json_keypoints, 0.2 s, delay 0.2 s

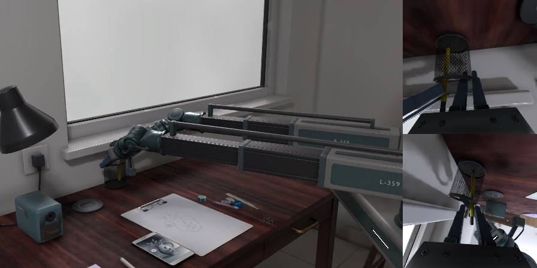R 864 -350 118, 80 40 -45, -52 83 -20, 22. L 927 -339 89, 56 -60 -58, 73 68 0, 9. Camera 626 1094 608, -3 -96 -27, -100 2 1
{"right": {"points": [767.9, -397.3, 172.5, 874.8, -367.4, 122.4, 852.7, -332.3, 114.0]}, "left": {"points": [859.9, -267.7, 158.0, 937.6, -329.3, 88.8, 916.3, -349.2, 88.8]}}

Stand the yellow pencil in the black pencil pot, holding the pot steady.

{"right": {"points": [751.2, -405.3, 174.4, 858.7, -375.6, 125.3, 836.3, -339.9, 116.7]}, "left": {"points": [859.6, -267.5, 157.7, 941.6, -325.2, 88.5, 911.5, -353.2, 88.4]}}
